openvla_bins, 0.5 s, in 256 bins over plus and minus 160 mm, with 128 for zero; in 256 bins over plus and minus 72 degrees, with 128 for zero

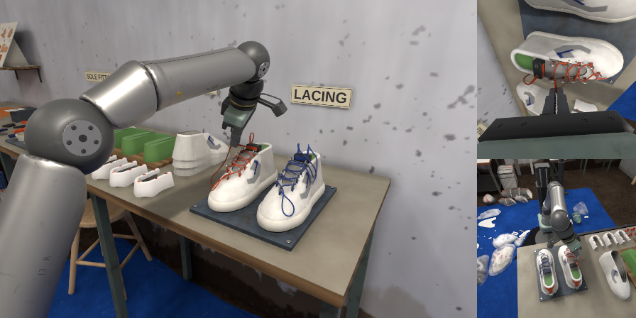R -9 -47 741, -15 68 72, -36 64 -68, 3. Base. Camera 374, 0 -93 -36

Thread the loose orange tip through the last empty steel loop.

139 138 130 128 116 126 0 128 128 128
